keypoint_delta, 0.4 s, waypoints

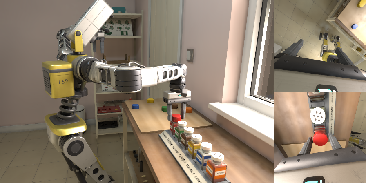R 173 347 874, 0 100 -2, -94 -1 -35, 54. L -266 92 1455, 0 100 0, 58 0 -82, 110. Base. Camera 452, 0 25 97, 100 0 0

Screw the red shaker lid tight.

R499500500456499545548499457 L499500500 B500500500
